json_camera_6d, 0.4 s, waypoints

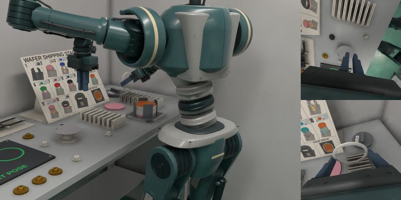R -107 -93 1767, -71 43 56, 51 -23 83, 98. L -252 -48 1308, -4 96 28, 86 17 -47, 12. Base. Camera 533, 4 -96 -29
{"right": {"position": [-0.107, -0.093, 1.767], "rotation": [-0.486, -0.872, 0.058, 0.511, -0.230, 0.828], "gripper": 0.098}, "left": {"position": [-0.252, -0.048, 1.308], "rotation": [0.501, -0.227, 0.835, 0.864, 0.171, -0.473], "gripper": 0.012}, "base": [0.000, 0.000, 0.000]}

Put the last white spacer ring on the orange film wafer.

{"right": {"position": [-0.083, -0.093, 1.706], "rotation": [-0.757, -0.581, 0.299, 0.505, -0.231, 0.831], "gripper": 0.094}, "left": {"position": [-0.252, -0.048, 1.308], "rotation": [0.501, -0.227, 0.835, 0.864, 0.171, -0.473], "gripper": 0.012}, "base": [0.000, 0.000, 0.000]}
